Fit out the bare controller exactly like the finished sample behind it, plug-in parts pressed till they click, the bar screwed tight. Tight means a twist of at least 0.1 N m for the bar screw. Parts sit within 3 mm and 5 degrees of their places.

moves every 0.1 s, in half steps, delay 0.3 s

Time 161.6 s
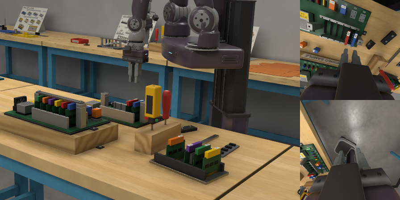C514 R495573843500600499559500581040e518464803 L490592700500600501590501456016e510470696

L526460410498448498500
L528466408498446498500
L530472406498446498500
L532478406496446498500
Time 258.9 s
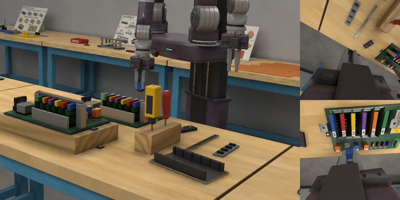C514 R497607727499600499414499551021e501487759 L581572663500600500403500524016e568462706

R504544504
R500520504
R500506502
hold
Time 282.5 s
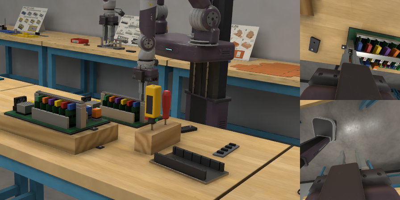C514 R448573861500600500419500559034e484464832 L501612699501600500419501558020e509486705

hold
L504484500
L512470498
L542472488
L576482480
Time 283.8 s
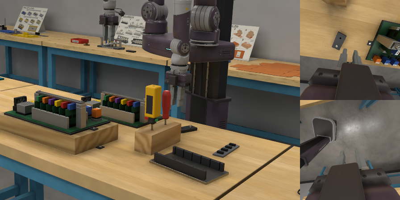C514 R448573861500600500419500559034e484464832 L536615691499600501419499558020e537487697

L520510492
hold
hold
hold
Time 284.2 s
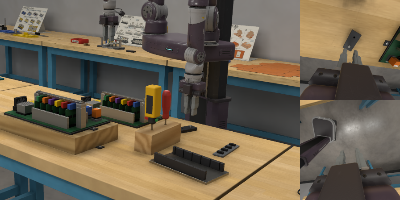C514 R448573861500600500419500559034e484464832 L548622688499600501419499558020e550495695

L502506500500500500506
L502514500
L500526500
L500536498
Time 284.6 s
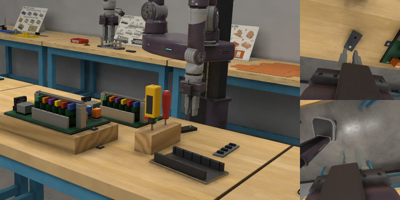C514 R448573861500600500419500559034e484463832 L548622687500600500419500558023e550495696

L500532500
L500524500
L500520500
L500518498
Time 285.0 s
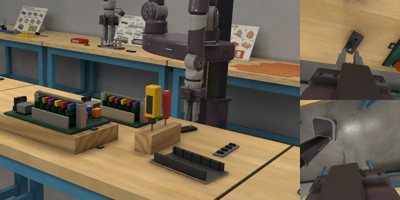C514 R448573861500600500419500559034e484463832 L549629687500600500419500558026e550501695

L502518498
L502514500
L500508500
L500502500
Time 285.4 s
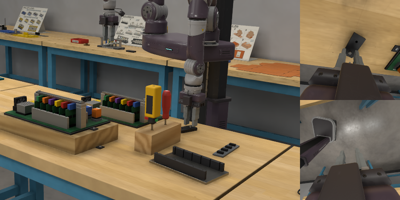C514 R448573861500600500419500559034e484463832 L548633687500600500419500558026e550506695

hold
hold
L500500500500500500474
hold
hold
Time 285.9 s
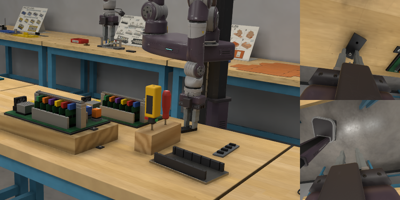C514 R448573861500600500419500559034e484463832 L548635687500600501419499558026e550508695

hold
hold
hold
hold
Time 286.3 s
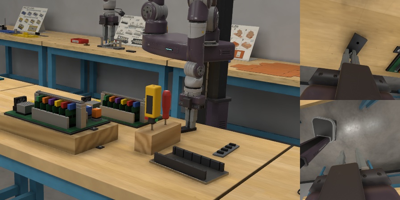C514 R448573861500600500419500559034e484463832 L548635687500600501419499558009e550508695

hold
L500500500
L500500500502500502500
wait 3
L500498500
L500486498498500500500
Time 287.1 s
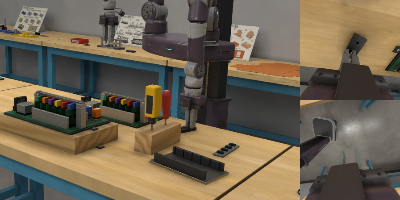C514 R448573861500600500419500559034e484464832 L548635687499600501419498558009e550508693

L496468498496500500500
L478446498496500500500
L456428496494500500500
L434422500
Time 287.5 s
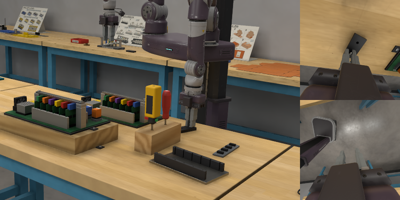C514 R448573861500600500419500559034e484464832 L548633687499600500419499558009e550507694

L416424510
L406432520
L402442528
L398450536
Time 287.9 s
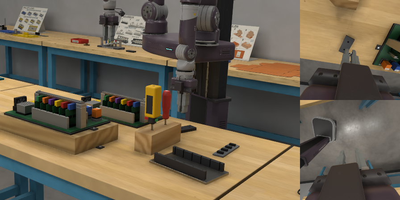C514 R448573861500600500419500559034e484463832 L540619686500600496419502558009e544493700

L398460544
L396468550
L396474556
L398482560
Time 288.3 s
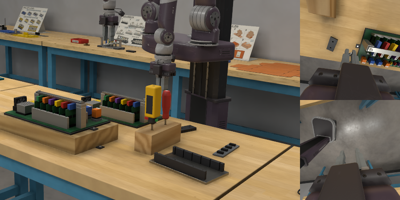C514 R448573861500600500419500559034e484463832 L515604692500600496419502558009e529480705

L398486564504500502500
L398492568506500502500
L398498570
L402506572506502502500
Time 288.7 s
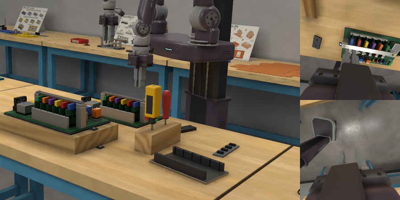C514 R448573861500600500419500559034e484463832 L493599704500600496419502558009e517476715

L408514574508502502500
L418522570
L430528562504500502500
L454530544
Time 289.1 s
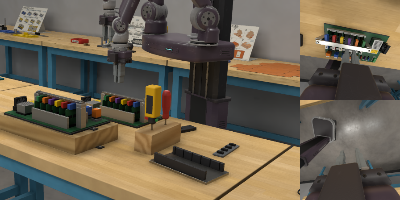C514 R448573861500600500419500559034e484463832 L471599719501600499419501559009e507480725

L478526526
L492514510502500502500
hold
hold
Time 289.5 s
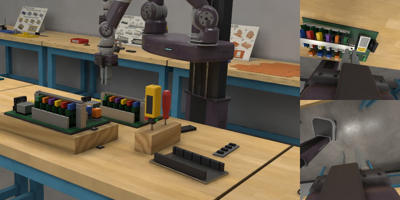C514 R448573861500600500419500559034e484463832 L458605730500600501419500559009e498489732

hold
hold
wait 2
L504498498
hold
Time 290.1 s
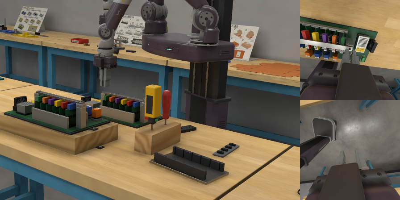C514 R448573861500600500419500559034e484463832 L457607731500600502419499559009e496491732

L504498500
hold
L502498500
L502498498498500496500
L502498498494500490500
L502502500488500484500
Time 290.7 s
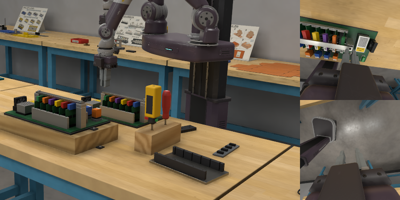C514 R448573861500600500419500559034e484463832 L457606731500600502419499559009e497491732

L504506500484500480500
L504508498484500480500
L504508498486500482500
L504508498488500486500
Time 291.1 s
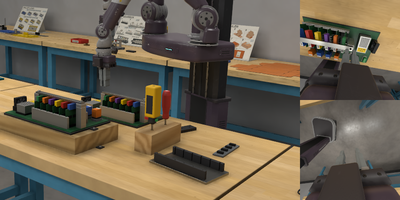C514 R448573861500600500419500559034e484463832 L457607731507600497419507558009e495493734

L502506500492500490500
hold
hold
hold
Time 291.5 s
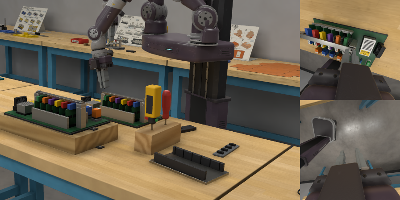C514 R448573861500600500419500559034e484463832 L458608730520597488421523557009e491499738

L504500496500500500500
L504502496
L502504498
L502506498
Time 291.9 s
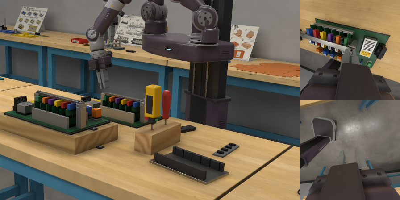C514 R448573861500600500419500559034e484463832 L458609730523596485422527556009e490501738

L502506498
L502506500
L504504500
hold
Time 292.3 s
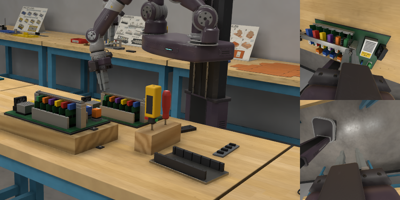C514 R448573861500600500419500559034e484463832 L458610730523596485422527556009e489502738

hold
L502498500
hold
L502502500
L504504500
L504504500
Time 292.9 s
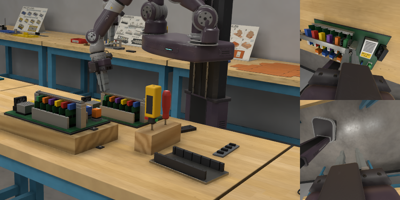C514 R448573861500600500419500559034e484463832 L458611730523596485422527556009e489503738

L504502500
hold
hold
L504500500500500500511
L504498500
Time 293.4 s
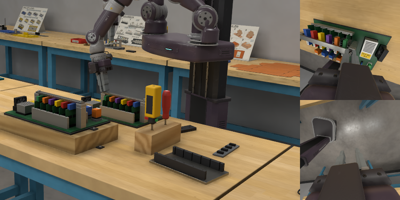C514 R448573861500600500419500559034e484463832 L458612730523596485422527556009e489503738

hold
hold
L502498498
hold
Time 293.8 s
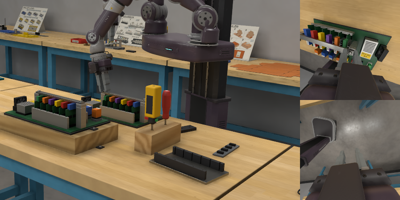C514 R448573861500600500419500559034e484463832 L458612730523596485422527556020e489503738

hold
hold
L502482500
L504464498
L508438492500504500500
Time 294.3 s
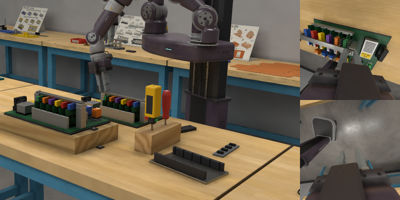C514 R448573861500600500419500559034e484463832 L458612730523596485422527556020e489503738

L512418480502508500500
L522414454502518502500
L534422430502528504500
L542434416504534504500
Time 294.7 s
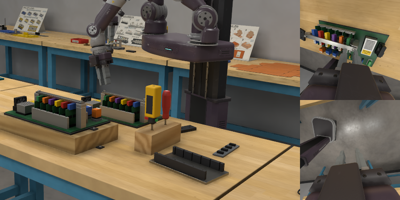C514 R448573861500600500419500559034e484463832 L458602729522596485423527558020e491497738

L544444412504538504500
L546454408504540504500
L546460406504540502500
L548466404504540502500
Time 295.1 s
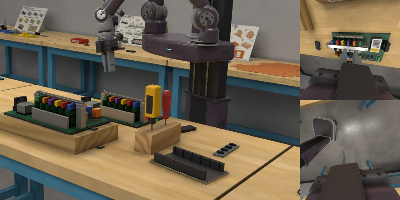C514 R448573861500600500419500559034e484463832 L465587714515598484436522574020e502481730

L548470404504540502500
L550472404506542502500
L550474402506542502500
L550478402504542502500
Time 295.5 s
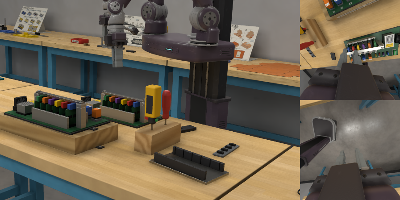C514 R448573861500600500419500559034e484464832 L474579696508598484457518589020e514472721

L550482404504542500500
L550484404506542500500
L550486402506542498500
L550492402504542498500
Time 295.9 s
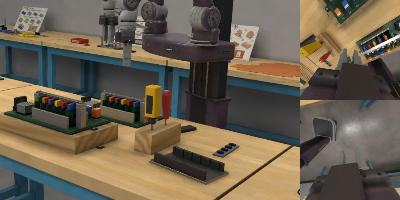C514 R448573861500600500419500559034e484464832 L485574674501599489490511599020e524468711

L550494402504542498500
L552496402506542498500
L550500404506540498500
L548506410504538498500
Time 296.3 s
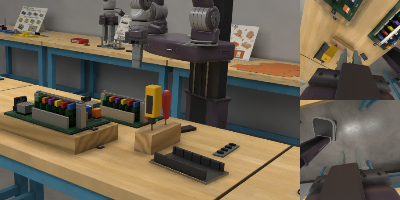C514 R448573861500600500419500559034e484464832 L496571653498600494521506598020e529469700

L542508422502534496500
L532506442502526498500
L522504464500516498500
L512502484498508498500
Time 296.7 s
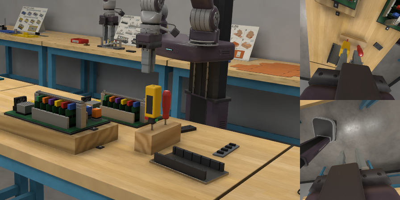C514 R448573861500600500419500559034e484464832 L506572634498600500548501587020e533475687

hold
hold
hold
L502500500500500500540
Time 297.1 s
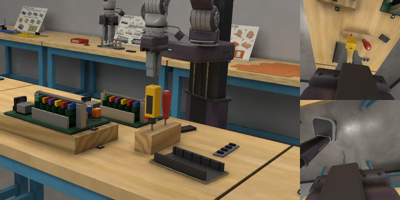C514 R448573860500600500419500559034e484464832 L510573627500600501558499582020e534480681

L502500500500500500540
L502498500500500502527
hold
L502500502
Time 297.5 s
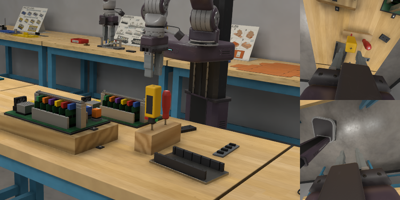C514 R448573861500600500419500559034e484463832 L510573627500600501558499582056e534480681

L502506502500498500500
L504514504500496498500
L504528504
L504542504500498500500
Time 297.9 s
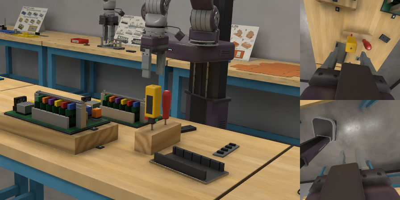C514 R448573861500600500419500559034e484463832 L510573627499600501558500582068e534480681

L504550502
L502550502
L502552502
L502552500
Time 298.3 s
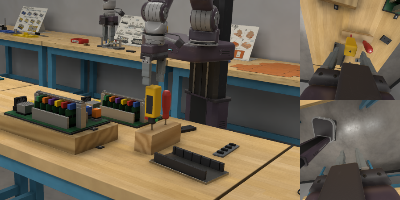C514 R448573861500600500419500559034e484464832 L510579627500600501556499583068e533483679

L502550500
L502546502
L502534502
L500520502
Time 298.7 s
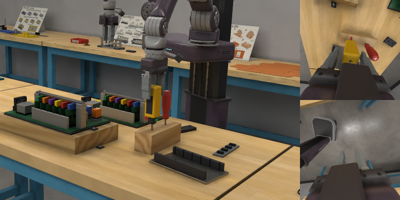C514 R448573861500600500419500559034e484463832 L510592627500600501556499583068e532489675

L500508502
hold
hold
hold
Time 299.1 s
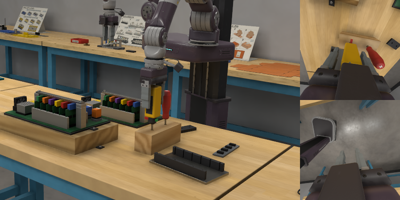C514 R448573860500600500419500559034e484463832 L510599627500600501556499583068e531494673

hold
hold
L502498502
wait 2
L502498502500500500460
L502498502500500500460
L502498500498500500460
L502498500498500500460
L502498500500500500490
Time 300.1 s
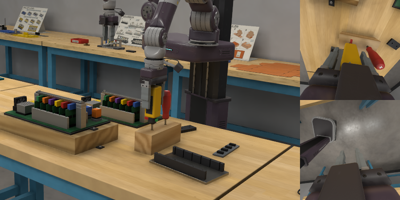C514 R448573861500600500419500559034e484463832 L510599628500600501556499583068e531494673

L502498500500500500490
L502498500500500500490
hold
hold
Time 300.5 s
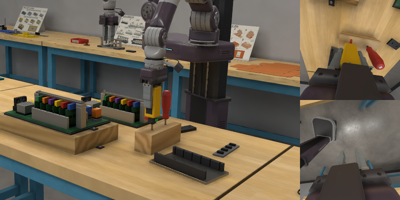C514 R448573861500600500419500559034e484464832 L510599628500600501556500583046e531494673

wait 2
L502482502
L502462502
L502432502
L500408504500498500500
L500394516500490500500
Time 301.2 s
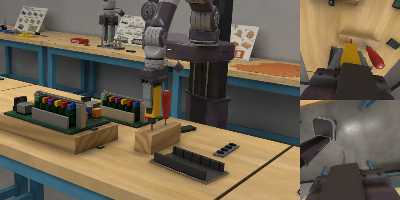C514 R448573860500600500419500559034e484464832 L510598627500600501556500583046e531493674

L498396534500482500500
L496416556500468502500
L494442576502454502500
L492460588502448500500
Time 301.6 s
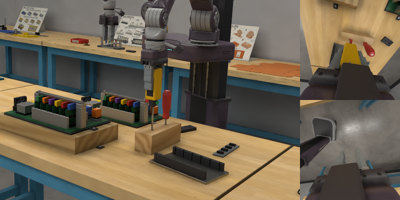C514 R448573860500600500419500559034e484463832 L510581629500600500553500585046e533482680

L492470592502446500500
L492478592502444500500
L492484592504444500500
L492488592504444502500
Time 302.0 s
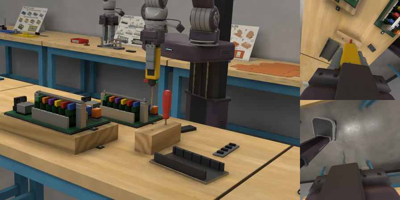C514 R448573861500600500419500559034e484463832 L509569641499600499530501595046e536470693

L492492592502444502500
L492496592502444500500
L492500594502444500500
L492506592502446502500
